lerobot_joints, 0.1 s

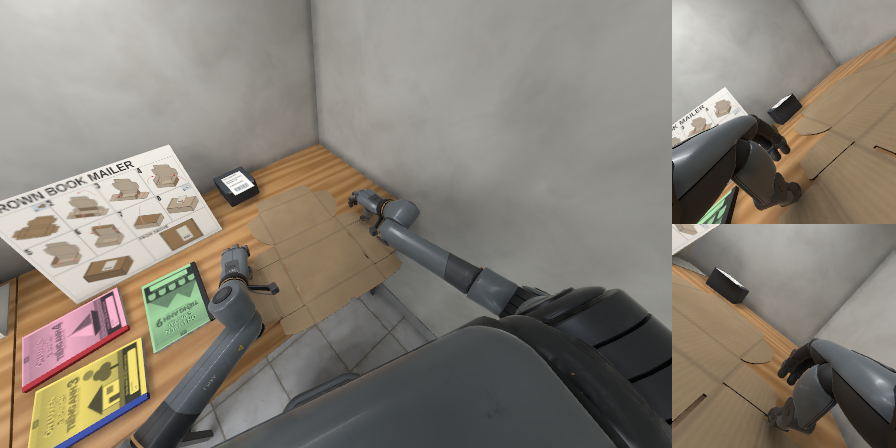R joints 2 42 -23 93 17 -19 26, 616 -310 29, 41 8 -91, 89 20 42, 42, tips 15 17 124, 26 75 124, 6 75 125, -15 75 121. L joints 3 28 -48 101 -39 -49 77, 542 96 29, 43 -1 -90, -90 -1 -43, 42, tips 17 -17 123, 26 -75 124, 6 -75 125, -15 -76 121. Torso joints 703. Base. Head -22 51. Camera 119 -28 652, 58 -23 -78, -37 -93 0
{"right_j1.pos": 2.2, "right_j2.pos": 42.3, "right_j3.pos": -23.4, "right_j4.pos": 93.2, "right_j5.pos": 16.7, "right_j6.pos": -18.8, "right_j7.pos": 25.6, "right_grip.pos": 44, "right_thumb_x.pos": 14.7, "right_thumb_y.pos": 16.5, "right_thumb_z.pos": 123.5, "right_index_x.pos": 26.1, "right_index_y.pos": 75.2, "right_index_z.pos": 124.4, "right_middle_x.pos": 5.6, "right_middle_y.pos": 75.4, "right_middle_z.pos": 124.8, "right_ring_x.pos": -15.1, "right_ring_y.pos": 75.2, "right_ring_z.pos": 121.2, "left_j1.pos": 3.2, "left_j2.pos": 28.2, "left_j3.pos": -47.5, "left_j4.pos": 100.8, "left_j5.pos": -39.3, "left_j6.pos": -49.3, "left_j7.pos": 76.9, "left_grip.pos": 44, "left_thumb_x.pos": 16.8, "left_thumb_y.pos": -16.9, "left_thumb_z.pos": 123.5, "left_index_x.pos": 26.1, "left_index_y.pos": -74.9, "left_index_z.pos": 124.2, "left_middle_x.pos": 5.6, "left_middle_y.pos": -75.3, "left_middle_z.pos": 124.8, "left_ring_x.pos": -15.2, "left_ring_y.pos": -75.8, "left_ring_z.pos": 121.1, "t1.pos": 702.6, "forward.pos": 0.0, "left.pos": 0.0, "turn_left.pos": 0.0, "pan.pos": -21.7, "tilt.pos": 51.1}

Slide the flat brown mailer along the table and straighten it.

{"right_j1.pos": 2.8, "right_j2.pos": 41.6, "right_j3.pos": -25.7, "right_j4.pos": 93.8, "right_j5.pos": 16.9, "right_j6.pos": -18.0, "right_j7.pos": 24.6, "right_grip.pos": 49, "right_thumb_x.pos": 17.2, "right_thumb_y.pos": 11.9, "right_thumb_z.pos": 124.0, "right_index_x.pos": 25.6, "right_index_y.pos": 75.5, "right_index_z.pos": 124.4, "right_middle_x.pos": 5.6, "right_middle_y.pos": 75.3, "right_middle_z.pos": 124.9, "right_ring_x.pos": -15.5, "right_ring_y.pos": 74.9, "right_ring_z.pos": 121.2, "left_j1.pos": -1.5, "left_j2.pos": 30.0, "left_j3.pos": -46.3, "left_j4.pos": 104.4, "left_j5.pos": -41.5, "left_j6.pos": -50.9, "left_j7.pos": 78.2, "left_grip.pos": 47, "left_thumb_x.pos": 16.0, "left_thumb_y.pos": -14.1, "left_thumb_z.pos": 124.3, "left_index_x.pos": 25.9, "left_index_y.pos": -75.1, "left_index_z.pos": 124.3, "left_middle_x.pos": 5.6, "left_middle_y.pos": -75.3, "left_middle_z.pos": 124.9, "left_ring_x.pos": -15.6, "left_ring_y.pos": -75.6, "left_ring_z.pos": 121.1, "t1.pos": 702.2, "forward.pos": 0.0, "left.pos": 0.0, "turn_left.pos": 0.0, "pan.pos": -21.7, "tilt.pos": 51.1}
